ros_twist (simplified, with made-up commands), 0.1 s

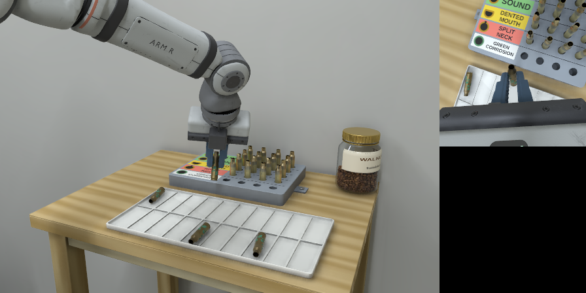R 553 203 88, 16 46 -87, 88 -46 -8, 12. Camera 208 -501 355, 43 86 -29, 89 -45 0

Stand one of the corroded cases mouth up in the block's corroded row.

twist: {linear: {x: 0.082, y: 0.046, z: -0.026}, angular: {x: 0.61, y: -0.40, z: 0.17}}
gripper: {position: 0.009}
